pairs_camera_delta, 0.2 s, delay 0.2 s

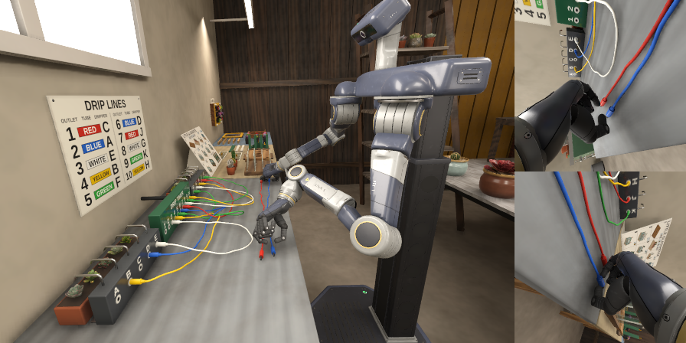R 70 52 1351, 2 52 85, -100 2 2, 9, tips 17 30 107, 18 64 108, 7 44 74, -10 40 66, -21 39 59. L 44 223 730, 7 91 -41, 100 -6 4, 9, tips 18 -30 107, 18 -64 108, 7 -43 74, -10 -40 66, -21 -39 59. Base. Camera 458, -4 -95 -30

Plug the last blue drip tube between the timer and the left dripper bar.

R: position x=+0 y=-1 z=-1 rotation rx=-0.1 ry=+0.3 rz=-1.1 grip=+1 thumb thumb_x=+0 thumb_y=+0 thumb_z=+0 index index_x=+0 index_y=+0 index_z=+0 middle middle_x=+0 middle_y=+0 middle_z=+0 ring ring_x=+0 ring_y=+0 ring_z=+0 little little_x=+0 little_y=+1 little_z=-1 | L: position x=+0 y=+0 z=+0 grip=+1 thumb thumb_x=+0 thumb_y=+0 thumb_z=+0 index index_x=+0 index_y=+0 index_z=+0 middle middle_x=+0 middle_y=+0 middle_z=+0 ring ring_x=+0 ring_y=+0 ring_z=+0 little little_x=+0 little_y=+0 little_z=+0 | base forward=+0 left=+0 turn_left=+0.0
